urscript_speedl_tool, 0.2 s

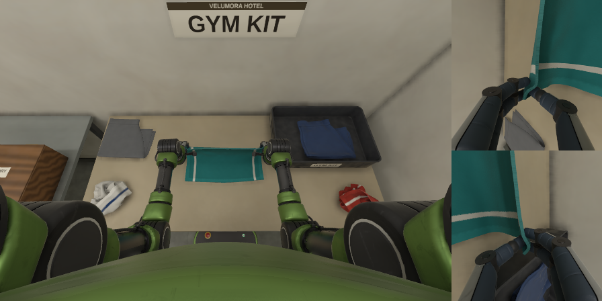R 198 898 455, -7 71 70, 0 -71 71, 0, tips 0 -7 143, 12 2 145, -12 0 145. L -211 897 455, 7 71 70, 1 71 -71, 0, tips 0 8 145, 12 -3 146, -12 -3 147. Base. Head 0 64. Camera 1028, 0 90 44, 100 0 0

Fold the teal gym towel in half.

speedl(in_tool([0.001, -0.030, 0.007, 0.00, 0.00, 0.00]), a=5) # right
rq_move(254) # right
set_thumb([0.000, 0.000, 0.000]) # right
set_index([0.000, 0.000, 0.000]) # right
set_middle([0.000, 0.000, 0.000]) # right
speedl(in_tool([-0.003, 0.033, 0.006, 0.00, 0.00, 0.00]), a=5) # left
rq_move(255) # left
set_thumb([0.000, 0.000, 0.000]) # left
set_index([0.000, 0.000, 0.000]) # left
set_middle([0.000, 0.000, 0.000]) # left
set_base([0.000, 0.000, 0.00])
set_head([0.00, 0.00])
